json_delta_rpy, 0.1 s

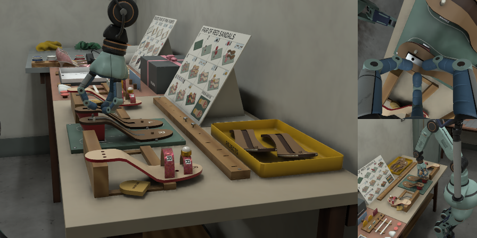R 321 -54 90, -24 0 -97, 97 -3 -24, 20, tips 0 -18 132, 15 9 132, -16 9 133. Base. Camera 192 -1171 377, 28 92 -27, 96 -28 1

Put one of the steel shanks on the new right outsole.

{"arm": {"position": {"x": 9.0, "y": 0.7, "z": 7.0}, "rotation": {"roll": -0.3, "pitch": -3.1, "yaw": -2.1}}}
